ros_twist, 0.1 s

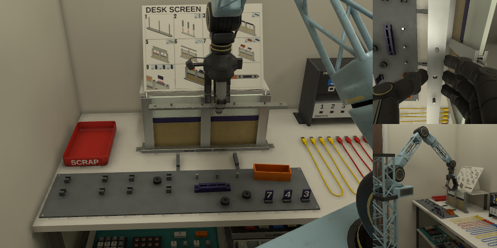R 751 -106 219, 5 -2 -100, 90 -43 5, 22, tips 0 -23 175, 30 22 178, 0 22 178, -30 22 178. Base. Camera -116 449 761, 76 -39 -52, -46 -89 -1

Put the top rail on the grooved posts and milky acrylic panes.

twist: {linear: {x: 0.169, y: -0.005, z: 0.115}, angular: {x: 0.00, y: 0.00, z: 0.00}}
gripper: {position: 0.008}
thumb: {thumb_x: 0.000, thumb_y: 0.000, thumb_z: 0.000}
index: {index_x: 0.000, index_y: 0.000, index_z: 0.000}
middle: {middle_x: 0.000, middle_y: 0.000, middle_z: 0.000}
ring: {ring_x: 0.000, ring_y: 0.000, ring_z: 0.000}
cmd_vel: {linear: {x: 0.000, y: 0.000}, angular: {z: 0.00}}
